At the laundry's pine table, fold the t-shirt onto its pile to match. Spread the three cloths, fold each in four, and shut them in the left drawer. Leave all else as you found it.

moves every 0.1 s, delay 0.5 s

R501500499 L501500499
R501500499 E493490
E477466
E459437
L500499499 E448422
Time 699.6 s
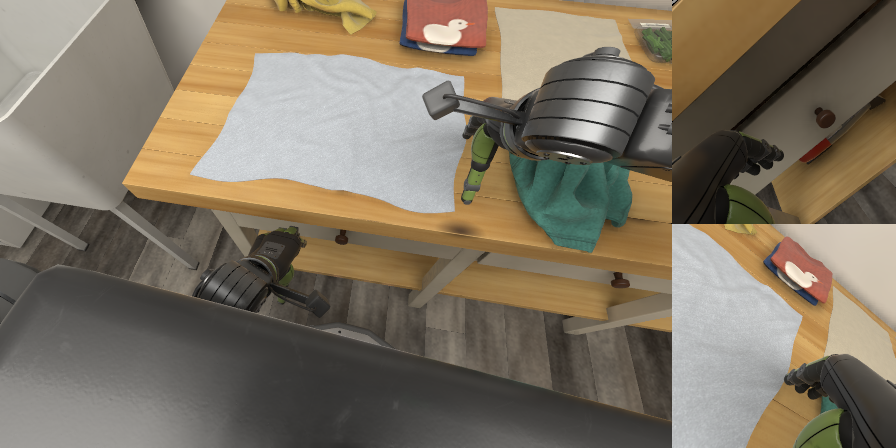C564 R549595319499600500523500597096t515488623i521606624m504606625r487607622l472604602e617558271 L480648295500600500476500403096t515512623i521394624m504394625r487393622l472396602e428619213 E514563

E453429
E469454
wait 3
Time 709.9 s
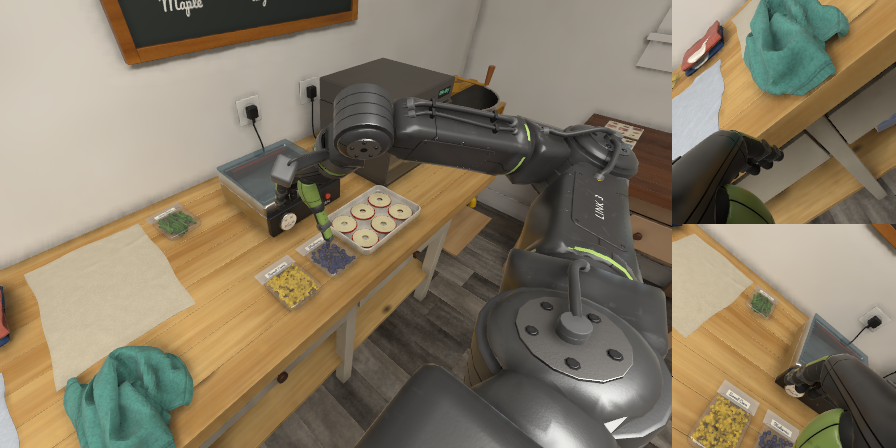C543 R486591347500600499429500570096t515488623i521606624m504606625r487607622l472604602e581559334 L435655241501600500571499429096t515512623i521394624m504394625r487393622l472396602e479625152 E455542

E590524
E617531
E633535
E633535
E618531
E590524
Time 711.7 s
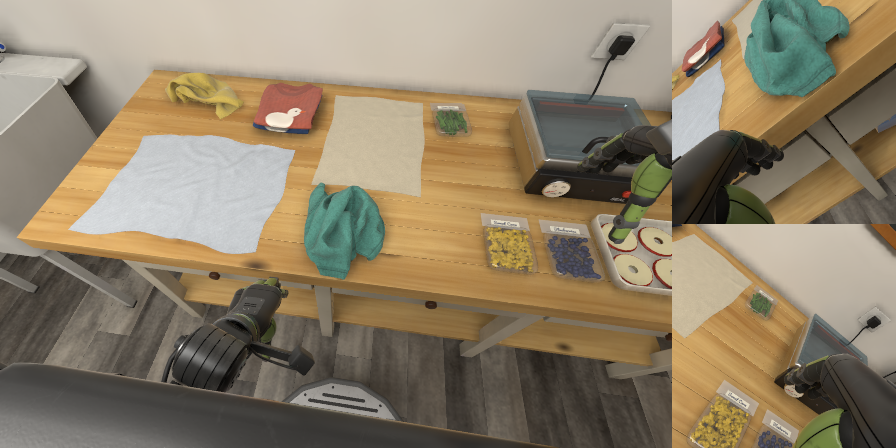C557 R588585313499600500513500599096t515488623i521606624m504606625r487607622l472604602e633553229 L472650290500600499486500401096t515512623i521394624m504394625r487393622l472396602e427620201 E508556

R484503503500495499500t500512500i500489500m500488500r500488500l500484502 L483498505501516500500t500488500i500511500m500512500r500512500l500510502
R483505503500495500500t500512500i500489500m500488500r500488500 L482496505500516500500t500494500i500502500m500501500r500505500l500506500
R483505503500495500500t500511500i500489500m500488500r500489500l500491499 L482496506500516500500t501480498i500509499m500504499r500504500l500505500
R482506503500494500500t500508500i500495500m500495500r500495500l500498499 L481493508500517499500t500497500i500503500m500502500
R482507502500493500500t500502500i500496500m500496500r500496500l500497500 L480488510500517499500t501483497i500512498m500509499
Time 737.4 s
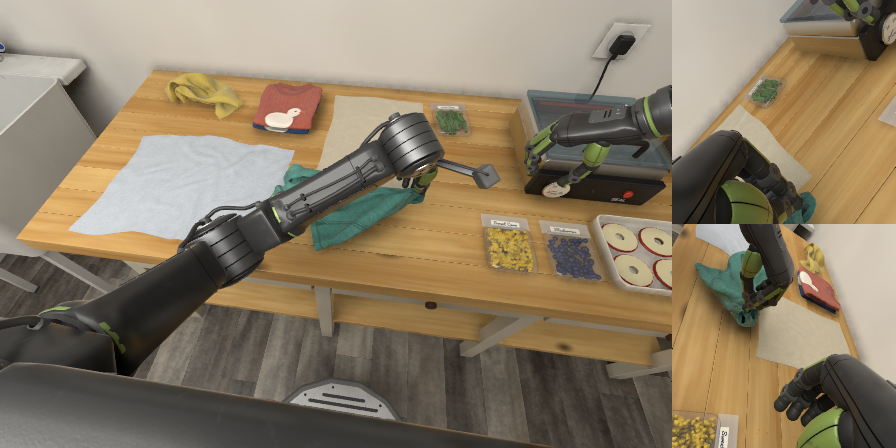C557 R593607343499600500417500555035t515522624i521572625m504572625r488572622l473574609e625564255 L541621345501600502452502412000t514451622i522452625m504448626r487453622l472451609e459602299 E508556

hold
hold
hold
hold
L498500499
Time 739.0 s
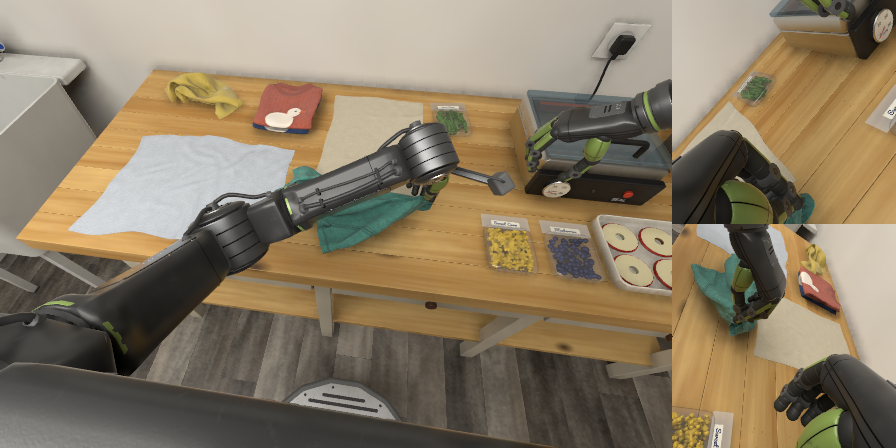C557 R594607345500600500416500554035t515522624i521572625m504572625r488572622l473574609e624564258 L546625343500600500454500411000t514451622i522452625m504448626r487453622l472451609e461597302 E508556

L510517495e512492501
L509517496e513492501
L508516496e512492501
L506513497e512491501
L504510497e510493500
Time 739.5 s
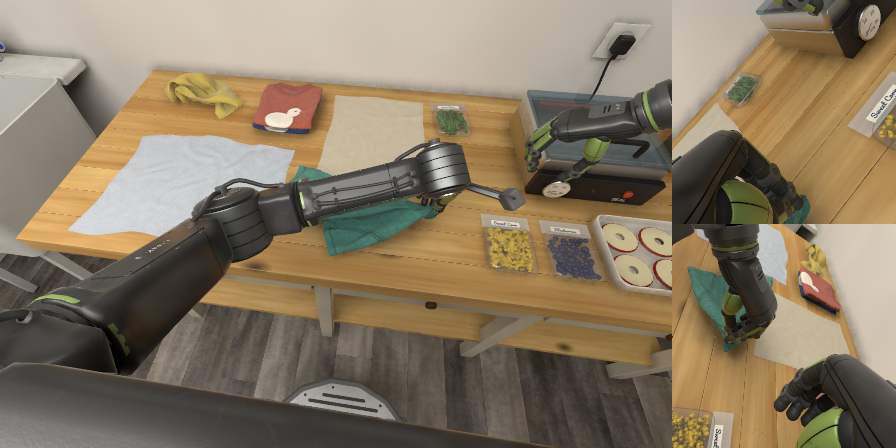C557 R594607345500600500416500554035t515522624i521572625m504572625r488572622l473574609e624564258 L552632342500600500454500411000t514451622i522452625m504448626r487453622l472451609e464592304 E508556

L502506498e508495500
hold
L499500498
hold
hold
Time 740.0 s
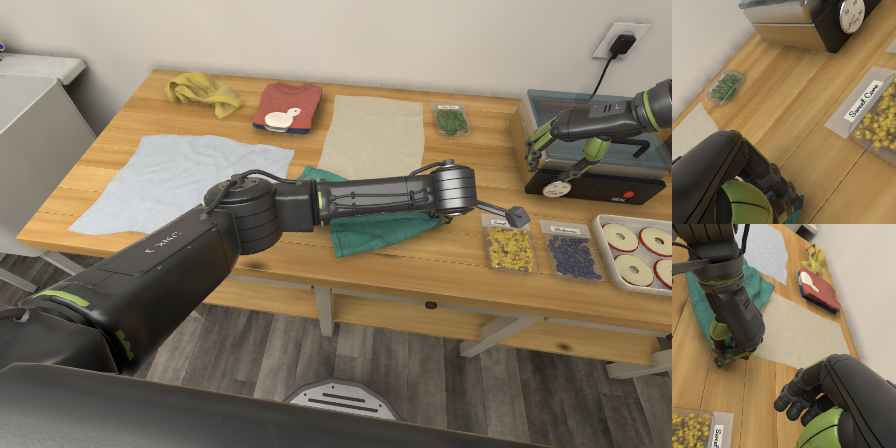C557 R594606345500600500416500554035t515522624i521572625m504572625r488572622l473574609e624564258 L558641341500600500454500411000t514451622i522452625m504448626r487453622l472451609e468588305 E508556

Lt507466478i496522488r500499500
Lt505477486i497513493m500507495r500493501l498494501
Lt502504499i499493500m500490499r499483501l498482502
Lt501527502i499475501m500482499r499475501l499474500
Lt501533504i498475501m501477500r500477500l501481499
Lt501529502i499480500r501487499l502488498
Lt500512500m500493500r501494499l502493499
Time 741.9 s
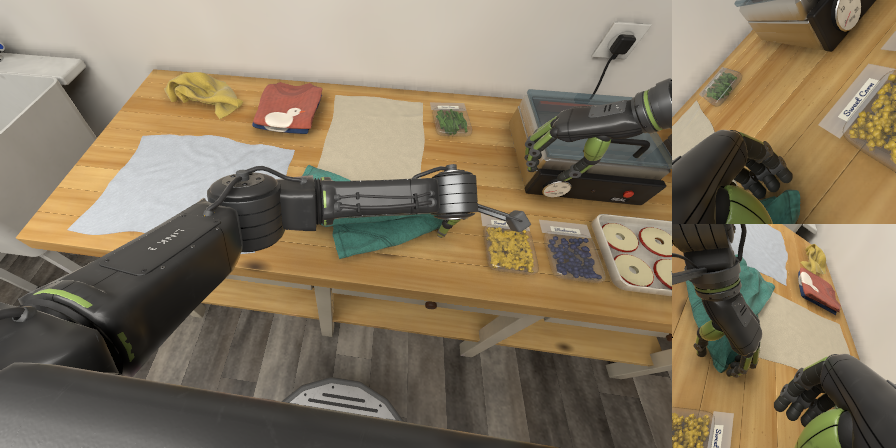C557 R594606345500600500416500554035t515522624i521572625m504572625r488572622l473574609e624564258 L558642341500600500454500411046t515484624i521423625m504423625r488423622l473420609e469587306 E508556

L475480492499506500500
L468482491500507500500
L464483490500507500500
L460486489500507500500
L458487488500507500500
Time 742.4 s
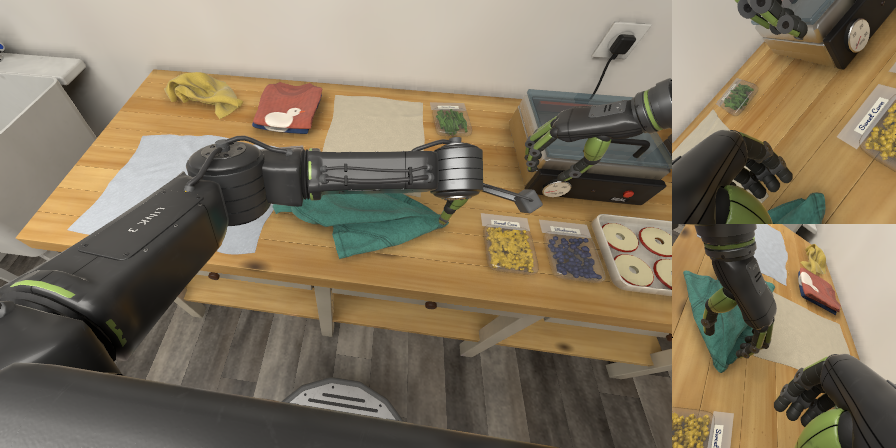C557 R594606345500600500416500554035t515522624i521572625m504572625r488572622l473574609e624564258 L554627340500600501451501413046t515484624i521423625m504423625r488423622l473420609e461577312 E508556

L456489488500507501500
L456490489500507501500
L457492490500507500500
L459493491499507500500
L461495492499506501500
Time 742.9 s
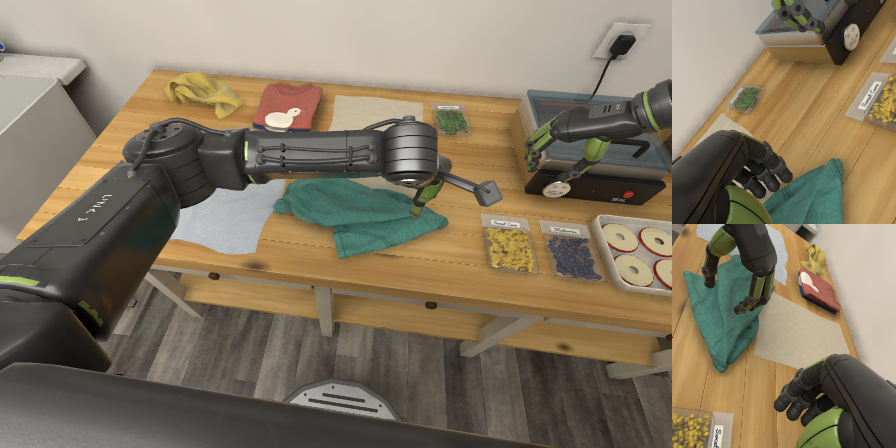C557 R594606345500600500416500554035t515522624i521572625m504572625r488572622l473574609e624564258 L538619336500600500442501419046t515484624i521423625m504423625r488423622l473420609e445575314 E508556

L462494493500505500500
L461495493500505500500
L461495493500506500500
L461496493500506500500
L461496493500506501500
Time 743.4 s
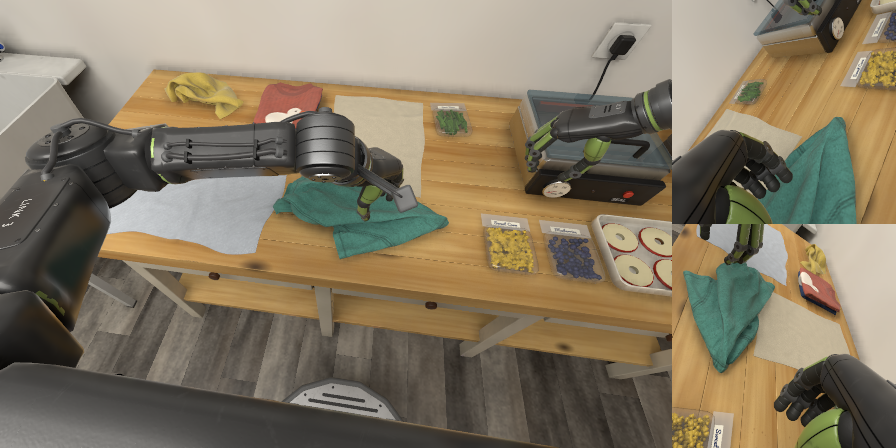C557 R594606345500600500416500554035t515522624i521572625m504572625r488572622l473574609e625564258 L516614331500600500432500427046t515484624i521423625m504423625r488423622l473420609e421573311 E508556

L461496494500505501500
L461496495500505500500
L460498495500505500500
L461498495500506500500
L465498496500505500500
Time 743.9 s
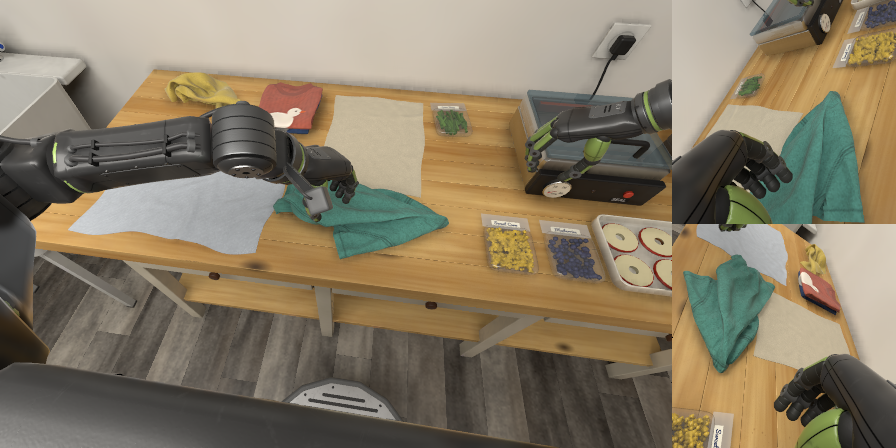C557 R594606345500600500416500554035t515522624i521572625m504572625r488572622l473574609e625564258 L495611328501600500425501434046t515484624i521423625m504423625r488423622l473420609e400570301 E508556

L470499497500504500500
L478500497
L486501498499502500500
L493501498
hold
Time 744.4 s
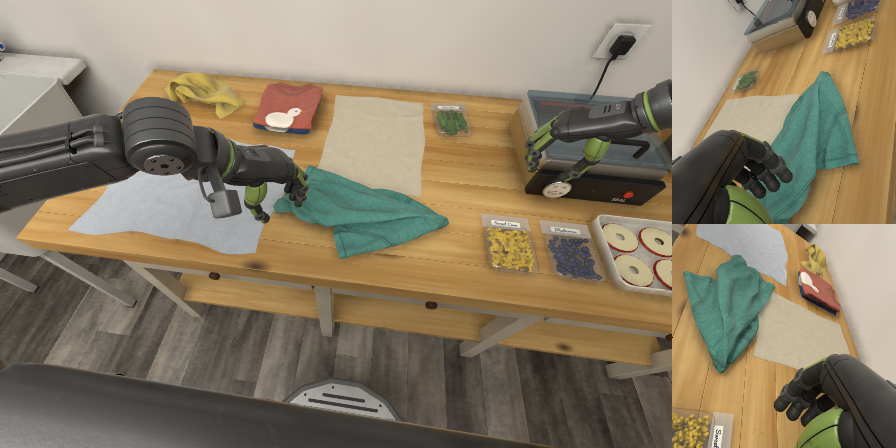C557 R594606345500600500416500554035t515522624i521572625m504572625r488572622l473574609e625564258 L475609325500600501418501442046t515484624i521423625m504423625r488423622l473420609e382564284 E508556

hold
hold
hold
hold
L501500499
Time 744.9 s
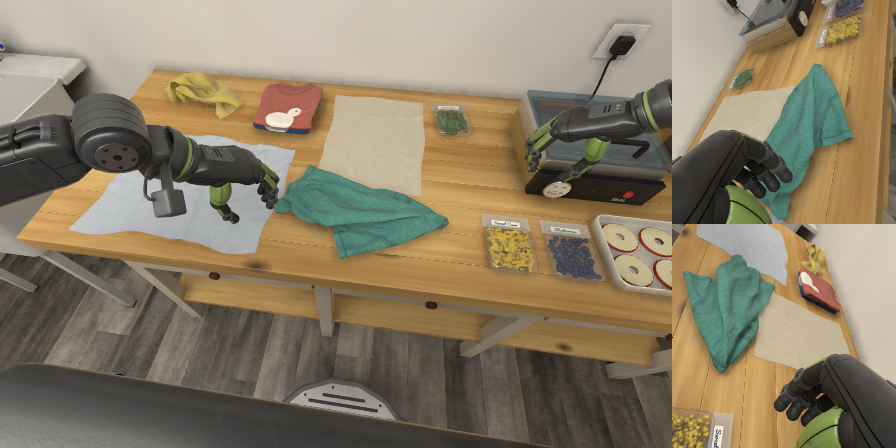C557 R594606345500600500416500554035t515522624i521572625m504572625r488572622l473574609e625564258 L464609325501600500416500446046t515484624i521423625m504423625r488423622l473420609e375561274 E508556

hold
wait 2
R494500497 L499500500501499501500t500494500i500505500m500505500r500505500l500504500
R488500496500502500500 L500501501501498501500
R480501494500504500500 L501501503500497500500i500505500m500505500r500505500l500504500
R473502493501505500500 L500501506500495500500t500497500m500501500l500504500
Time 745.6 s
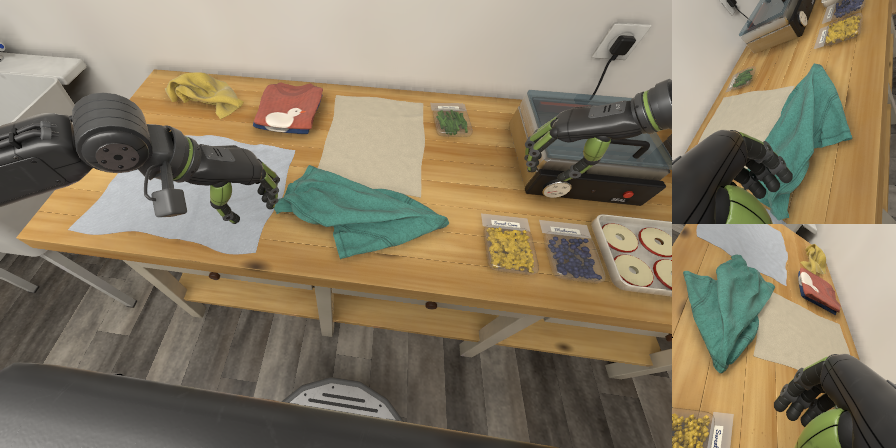C557 R594606345500600500416500554035t515522624i521572625m504572625r488572622l473574609e625564258 L465609325500600500416500446046t515484624i521423625m504423625r488423622l473420609e376561275 E508556

R467503492501506500500 L500502507501494500500t501485497i499508498m500504499
R463504491500507500500e496500507 L501503508501494501500t500496499i500503499m500502499e508502514
R462505491500508500500 L502504508501493501500t501487497i500508499m500505499
R462505491500508500500 L501505509501493501500t499507502i500496501m500499501
R462507491500508500500 L501506508501493500500
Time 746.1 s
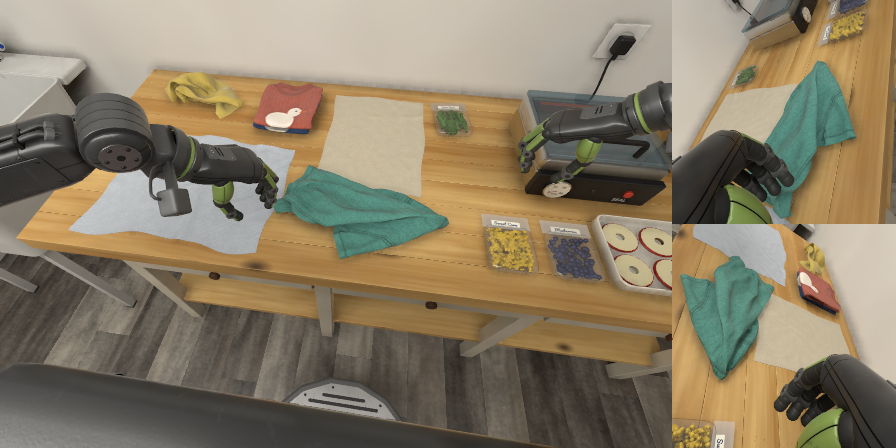C557 R588607344500600500418500557035t515522624i521572625m504572625r488572622l473574609e625564257 L465609326500600500418500443035t515478624i521428625m504428625r488428622l473425609e376561276 E508556

R463508492500507500500 L501506509501493500500i500495501
R463508492500507500500 L502507509500493501500
R464508492500508500500 L502508508500493501500
R465510491500508500500 L502508509501493501500
R464510492500508500500 L502508509501493500500
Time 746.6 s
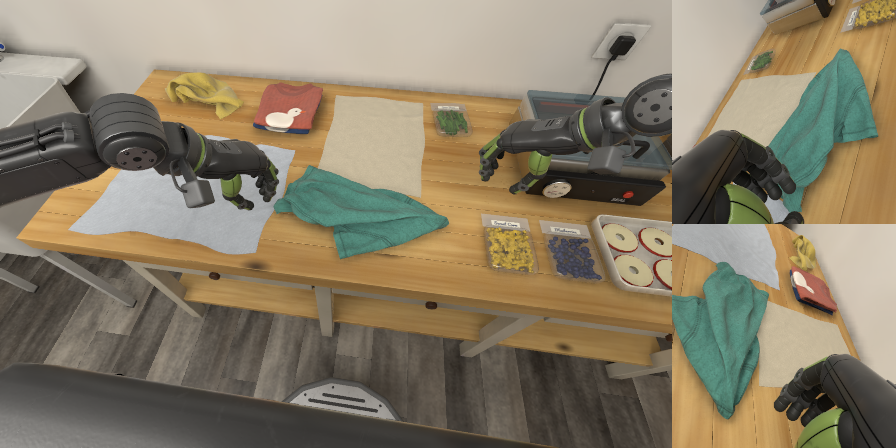C557 R570609340500600500425500567035t515522624i521572625m504572625r488572622l473574609e625564257 L465611331498600501424500435019t516468622i521435624m504432625r488429622l473427609e378562279 E508556

R464511492501508500500e482510523 L501508508501493500500
R464511492501508500500e481510523 L501509509501493501500
R465511492500508500500e480511523 L502509509501493501500
R464511493500507501500 L503509509501493501500
R462512493500508500500 L502511510501492501500
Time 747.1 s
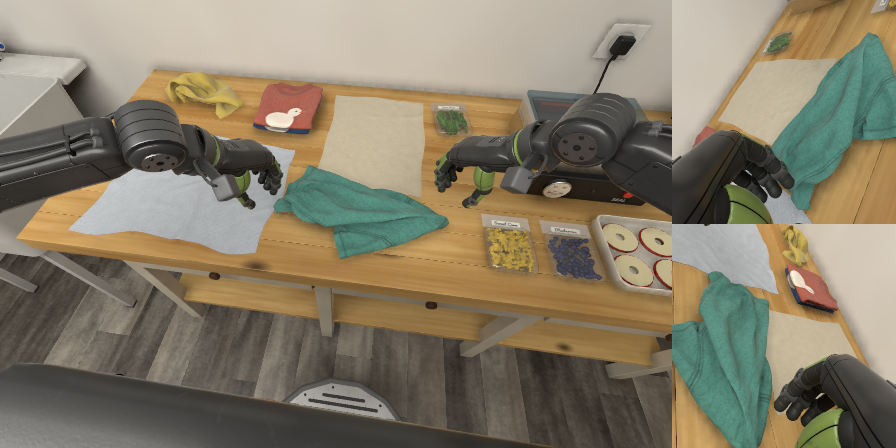C557 R551613336500600500435500576035t515522624i521572625m504572625r488572622l473574609e621567263 L466615337497600502434499425031t515476624i521430625m504430625r488429622l473427609e381565283 E508556

R460514492500508500500 L502513511501491501500
R458515492500508500500 L503516512501490501500
R460517492500508500500 L503517512501490501500
R465519493501508500500 L503519511501490501500
R471522494501508500500 L502522508501491502500e516511512
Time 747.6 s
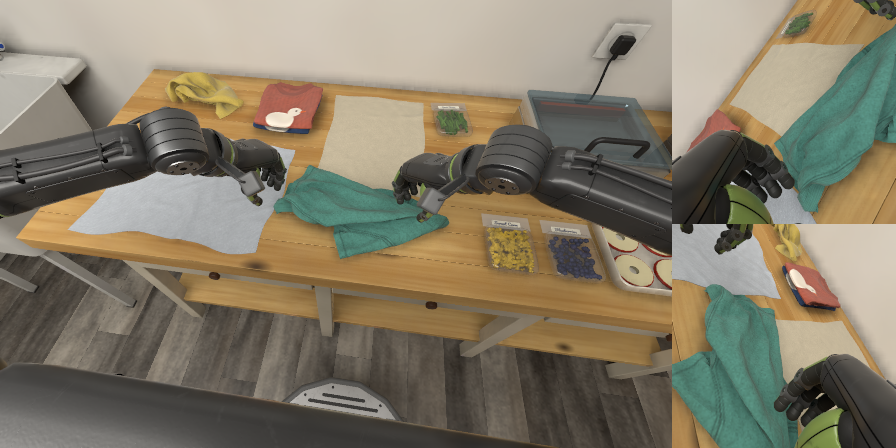C557 R530620333500600500448500585035t515522624i521572625m504572625r488572622l473574609e610574276 L467620343495600503445500416031t515476624i521430625m504430625r488429622l473427609e386569287 E508556

R480524495500506500500 L502524505500492501500
R489526497500504500500 L501525503500494501500
R495528498e492512497 L501528500
R499527498500501500500e496510496 L501527499501499500500
R500521498e497508497 L501521499
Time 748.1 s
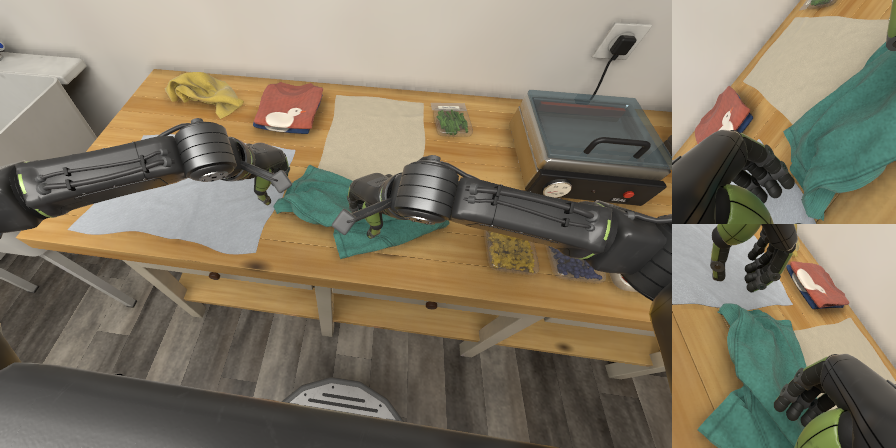C557 R511628329500600500460500592035t515522624i521572625m504572625r488572622l473574609e595583284 L469628349493600503460500408031t515476624i521430625m504430625r488429622l473427609e391574291 E508556

R500516497 L500516498
R501507499 L501507498
hold
L500500499
hold
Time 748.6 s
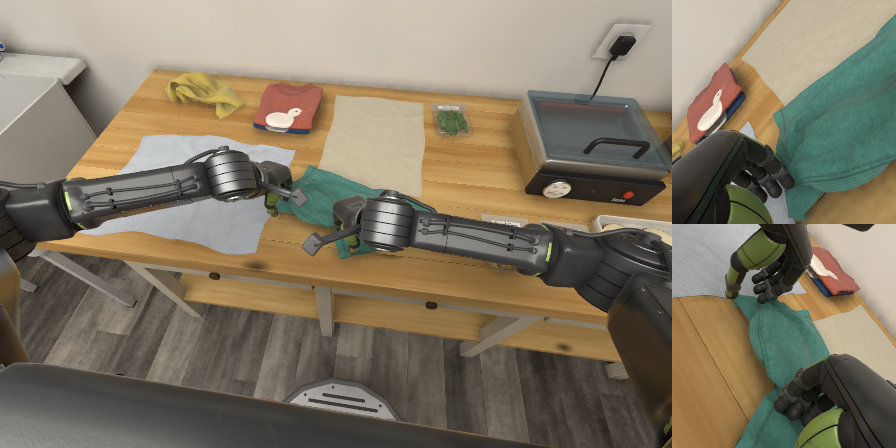C557 R505641329500600500466500594035t515522624i521572625m504572625r488572622l473574609e588591284 L469642351492600502468500405031t515476624i521430625m504430625r488429622l473427609e395580292 E508556

hold
hold
Rm500501500
R501501499
Li500499500
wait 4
R501501498 L502501499
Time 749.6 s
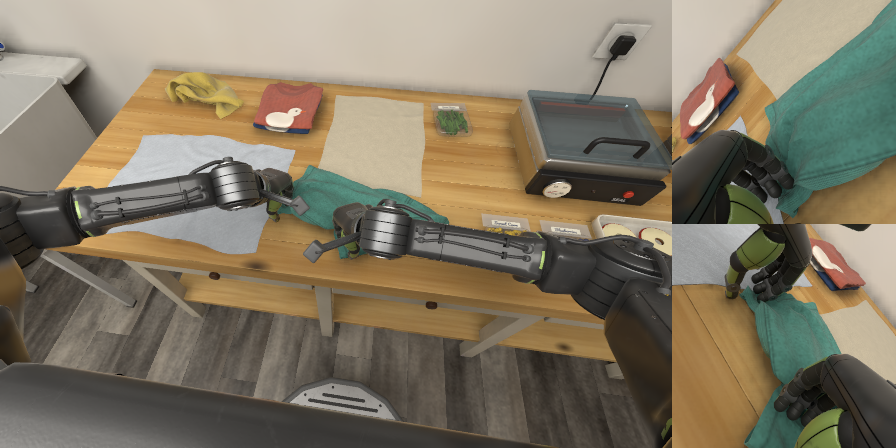C557 R505646329500600500467500594035t515522624i521572625m504572625r488572622l473574609e588593283 L469646351492600503468500405031t515476624i521430625m504430625r488429622l473427609e395582292 E508556

R502502498 L504502499
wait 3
Rt500505500i500495500m500495500r500495500l500495500 Lt500494500i500504500m500505500r500505500l500505500
hold
Rt500505500i500495500m500495500r500495500l500495500 Lt500495500i500504500m500506500r500505500l500505500
Rt500504500i500494500m500495500r500495500l500495500 Lt500495500i500505500m500506500r500505500l500505500
Rt500504500r500495500l500495500 Lt500496500m500506500r500505500l500505500
Rt500504500i500494500m500496500r500494500l500495500 Lt500495500i500505500m500506500r500505500l500505500
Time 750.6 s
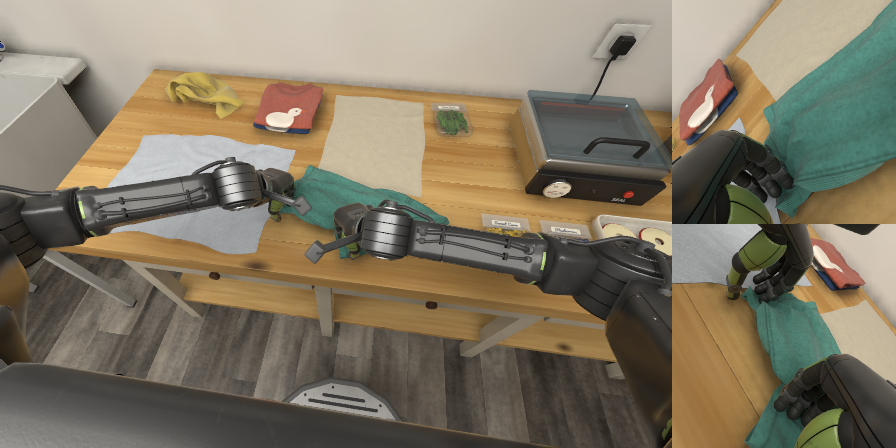C557 R505646329500600500466500594035t515522624i521572625m504572625r488572622l473574609e588593283 L470646352492600503468500405032t515476625i521430625m504430625r488429622l473427609e396582293 E508556

Rt500504500i500494500m500496500r500494500l500495500 Lt500495500i500505500m500506500r500505500l500505500
Rt500504500i500494500m500496500r500494500l500495500 Lt500495500i500505500m500506500r500505500l500505500
Rt500504500i500494499m500496500r500494500l500495500 Lt500495500i500505500m500506500r500505500l500506500
Rt500505500i500493499m500496500r500494500l500495500 Lt500495500i500505500m500506500r500505500l500506500
Rt500505500i500494500m500496500r500494500l500495500 L500502498t500494500i500506500m500506500r500505500l500506500
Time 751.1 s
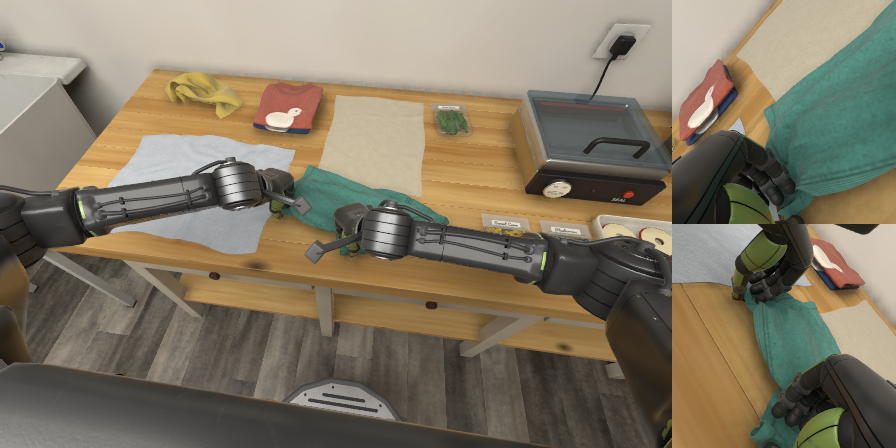C557 R505646329500600500466500594019t515529624i521563626m504564625r488564622l472565609e588593283 L470646352492600503468500405015t515468625i521437625m504440626r488438622l472437609e396582293 E508556

Rt500505500m500495500r500494500l500495500 Lt500493499i500506499m500506499r500505500l500506500
Rt500506500i500494499m500495500r500494499l501495500 Lt500492499i500507499r500505500l500505500
Rt500506499i500494498m500495500l501495500 Lt500495499i500507499r500505500
Rt500508499m500495500l500496500 Lt500491497i500505498m501505498
Rt500504499i500498499m500494500r500499500 Lt502473489i499514494m501509495
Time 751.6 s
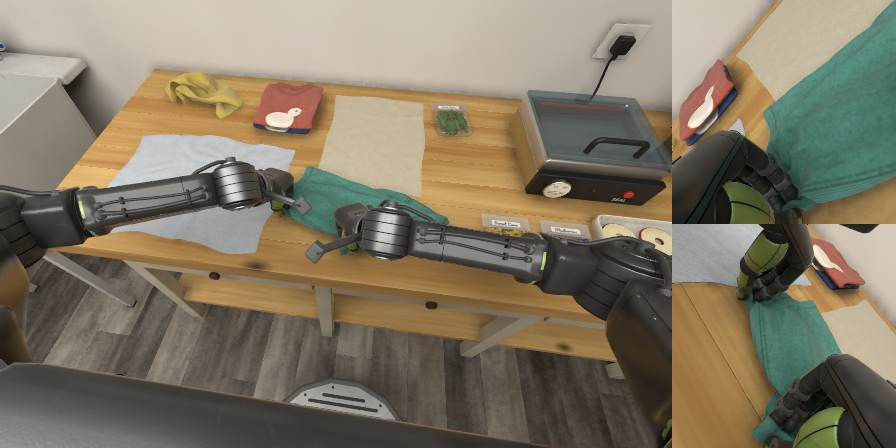C557 R505646329500600500467500594007t515535625i521555625m504558625r488555622l472558609e588593283 L470646352492600503468501405002t515462625i521442626m504447626r488445622l472444609e396582293 E508556

Rm500494499 Lt505457478i498521489m502513493
Rt501520493i498490496m500495497 Lt506451471i498524487m502514492
Rt504536483i497481492m501492494
Rt506548472i497474487m501488492 Lm502511493
Lt506454472
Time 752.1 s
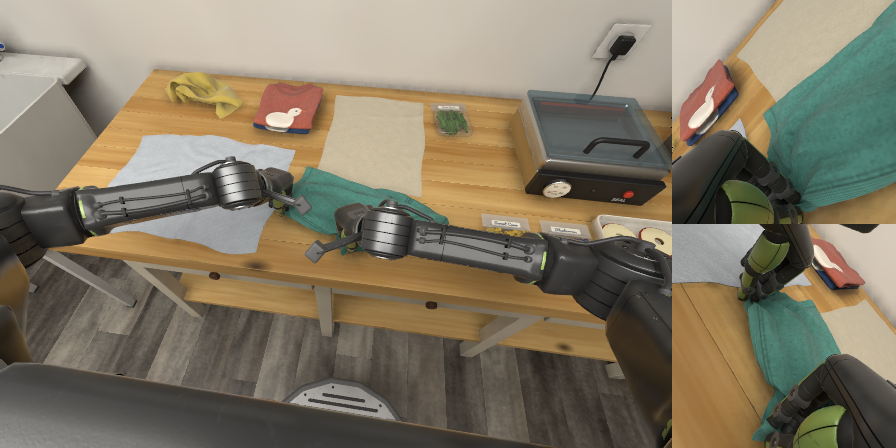C557 R505646329500600500467500594000t515537626i522552626m504553626r487547621l472550609e588593283 L470646352492600503468501405000t515462626i521448626m503451627r488452622l472451610e396582293 E508556

hold
hold
hold
R500499499 L500500498
R500495498 L500497498
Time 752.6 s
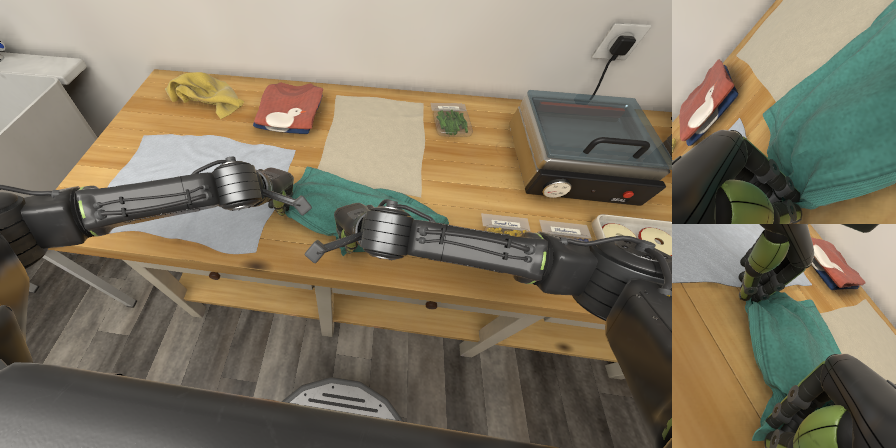C557 R505646329500600500467500594000t516538625i522551626m506552626r487547621l472549609e588593283 L470646352492600503468500405000t516458625i521446627m504454625r488453622l472451610e396582293 E508556

R501489498 L500493498
R501483498 L500488498
R502480498 L500485497
R503479497 L500484496
R505478498 L500485497499502499500
R505478498e505486505 L500485498499504498500
R506479499 L499486498499504498500
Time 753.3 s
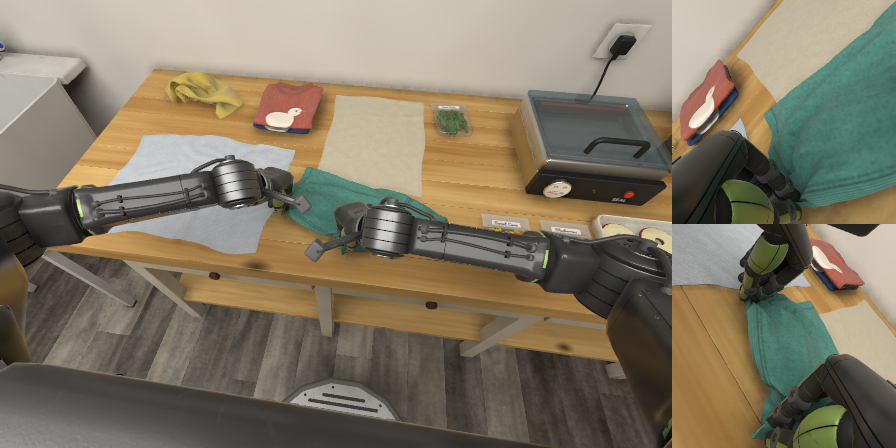C557 R505644328500600499467501594000t516539625i522552626m509552626r487547621l472549609e588592283 L470644351492600503468500405000t516458625i521446627m504454625r488453622l472451610e396582292 E508556

R507479499 L498487497499504498500
R509479499 L499488497499504498500
R510480499 L498488497500504498500
R511480499 L498489498500504498500
R512480499 L497490498499504498500
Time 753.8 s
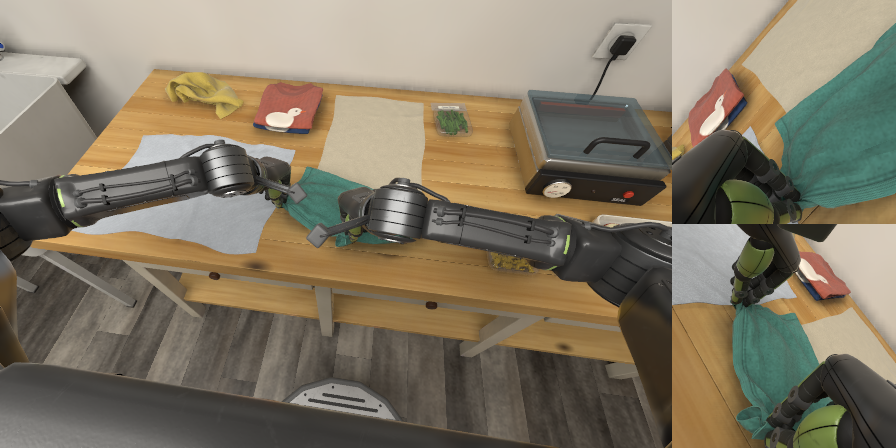C557 R507632328500600500467500594000t516539625i522552626m509552626r487547621l472549609e591587285 L470636351493600502466500406000t516458625i521446627m504454625r488453622l472451610e393578292 E508556

R511483500 L498491498499504498500
R510486500 L498493497499503498500
R508490500 L499496497499502499500
R505493499 L499497498500502499500
hold
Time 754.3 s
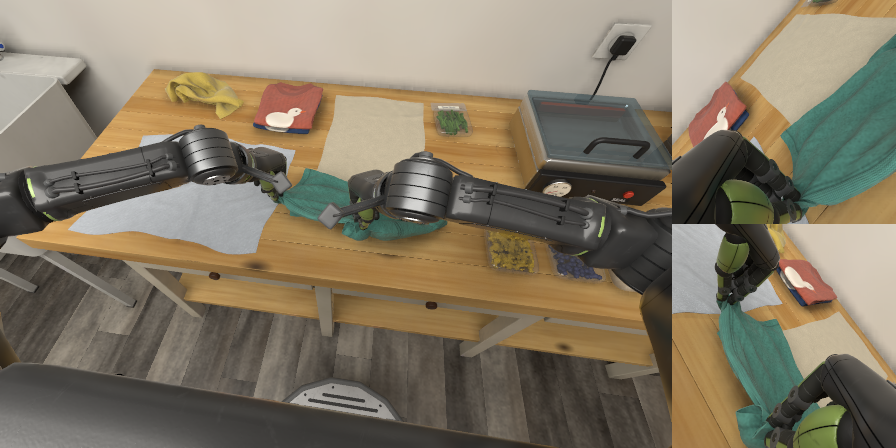C557 R512621328500600500467500594000t516539625i522552626m509552626r487547621l472549609e595581286 L469630350497600501459500409000t516458625i521446627m504454625r488453622l472451610e390574290 E508556

R501499498 L500500499500500500500
hold
hold
R501497500501500500500 L501497499501500500500
R503493501502501501500 L501493499
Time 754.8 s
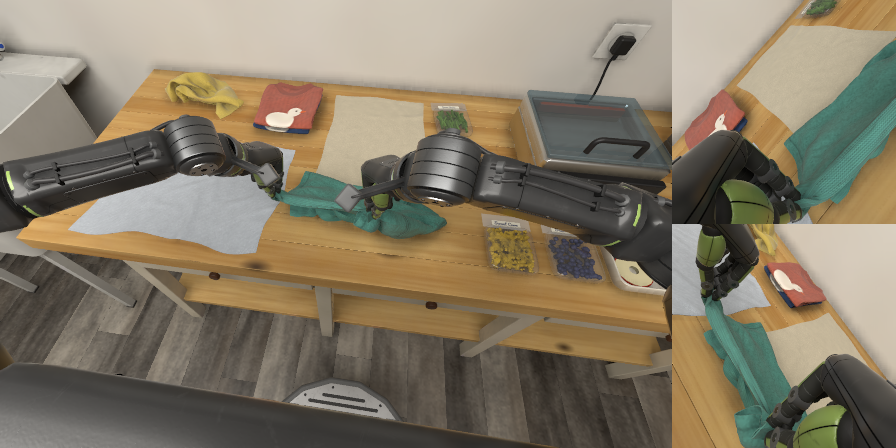C557 R516614329500600500466500594000t516539625i522552626m509552626r487547621l472549609e598577285 L468627349500600500454500411000t516458625i521445627m504454625r488453622l472451610e388572289 E508556

R504487503503501501500e504492500 L502488500503501499500e503495505
R505483505504501501500 L503485501504501498500
R507479506505501502500 L504482503505501497500
R508477507505501502500 L504480504505501497500
R508476509506501502500 L504478504505501497500
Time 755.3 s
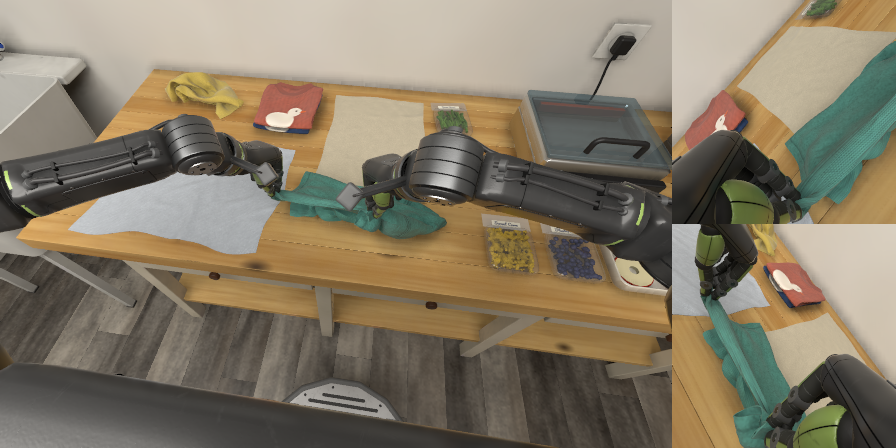C557 R517614329500600500467500594000t516539625i522552626m509552626r487547621l472549609e599576285 L468626350500600500454500411000t516458625i521445627m504454625r488453622l472451610e388572289 E508556

R508476509506501502500 L505478504505501497500
R508476509506501501500 L505479504505501498500
R508476509506502501500 L505479505505501498500
R508477509506502502500 L505479505506501497500
R508477509506501502500 L505480505506501497500
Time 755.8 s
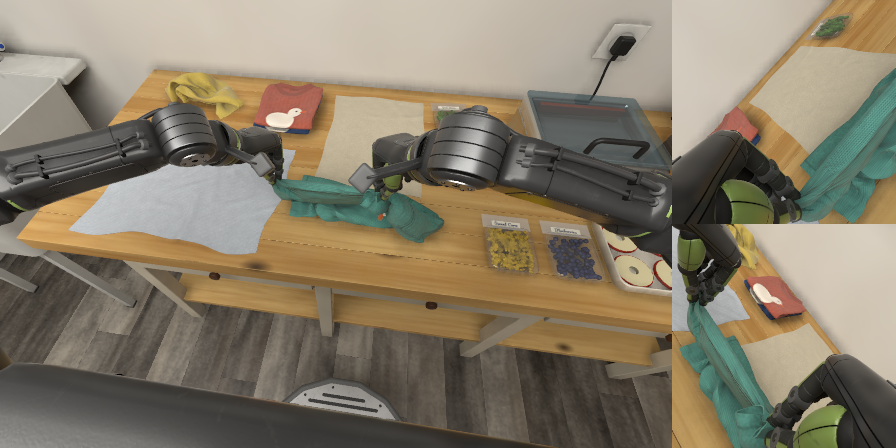C557 R520604333497600507469492595000t516539625i522552626m509552626r487547621l472549609e602572284 L469618352504600507453508412000t516458625i521445627m504454625r488453622l472451610e387569288 E508556

R508477510506501502500e503492499 L505479506505501497500
R509477510506501502500e505490498 L506479506505501497500
R509478510505501502500 L505480506505501497500
R508478510505502502500 L505480506505501497500
R508478511507502502500 L505480506506501497500
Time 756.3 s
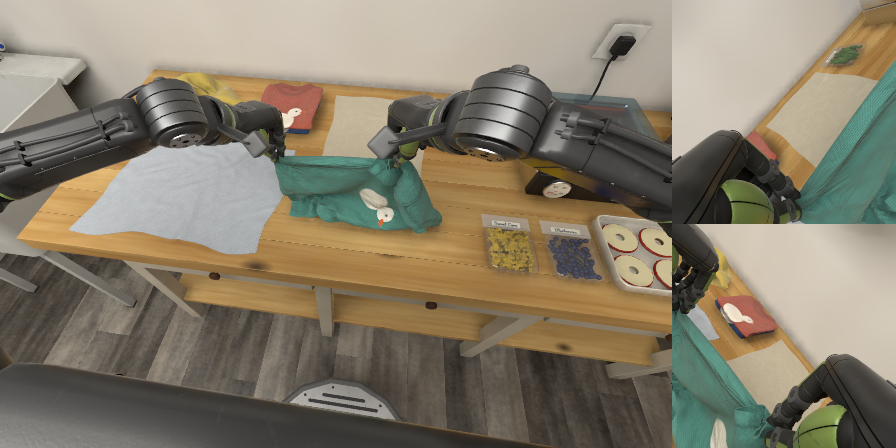C557 R524591339495598518471481594000t516539625i522552626m509552626r487547621l472549609e605568283 L472607355509598516452519414000t516458625i521445627m504454625r488453622l472451610e386567288 E508556

R508478511508501502500 L506480506507501496500e506497507
R509478511507501501500t506546472 L506479507507501496500
R509478511507501502500 L505480508506500496500
R508479511507501502500 L506480508506500496500
R509480511508501502500 L506481508507501496500
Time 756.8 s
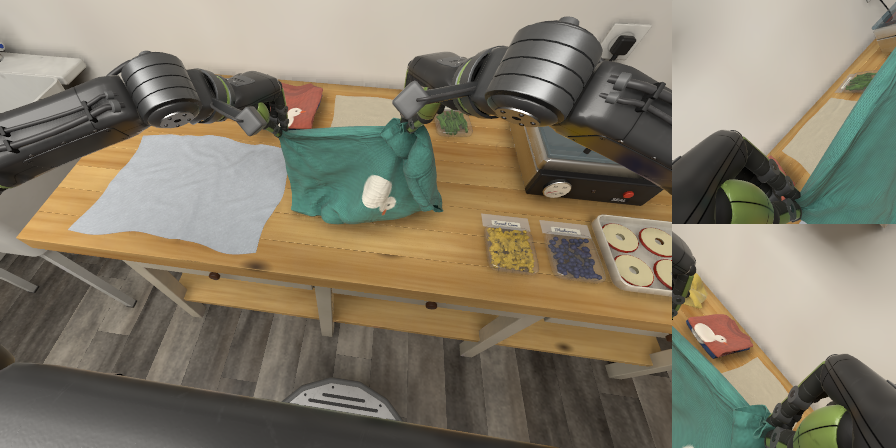C557 R528579346492596528474471592000t516539625i522552626m509552626r487547621l472549609e607562282 L475595360515596525452529418000t516457625i521445627m504454625r488453622l472451610e387565290 E508556

R509479512508501502500 L506480508507501496500
R509480512507501502500 L506481508506500496500
R509480513507501502500 L507480509507500496500
R509480513508501502500 L507481510507501496500
R509480513508501502500 L506481510507501496500
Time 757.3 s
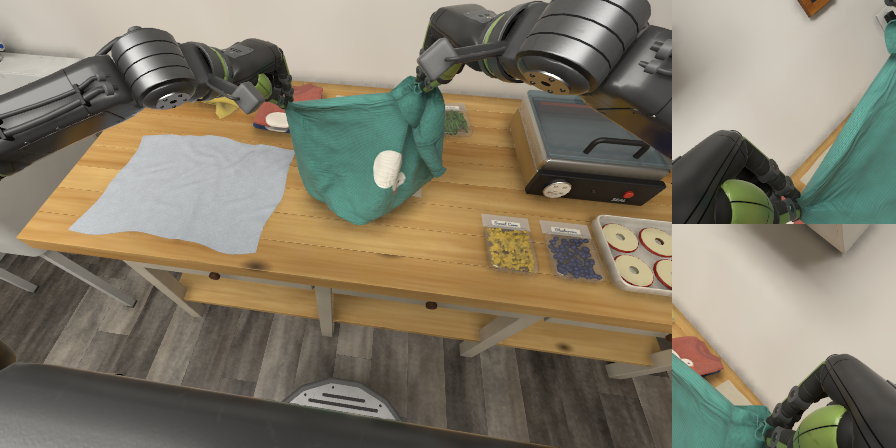C557 R532567353489591541477458588000t516540625i522552626m509552626r487547621l472549609e609560280 L478584365522591536453542422000t516457625i521445627m504454625r488453622l472451610e388564291 E508556

R508480513507501501500 L506481509506501496500
R507482512507501501500 L506483508505501497500
R506485509506501501500e497498503 L505486507505500497500
R505491506504501501500e497498503 L504490505504500498500
R503493504503500501500 L503494502503500499500
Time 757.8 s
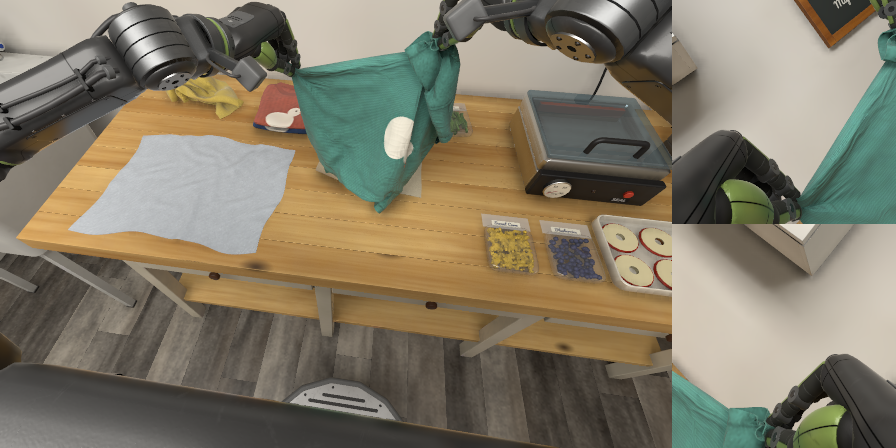C557 R537556361487584553481446582000t516540625i522552626m509552626r487547621l472549609e610559279 L482574371529584546456555429000t516457625i521445627m504454625r488453622l472451610e390564293 E508556

L501496500
R501498499
hold
hold
hold
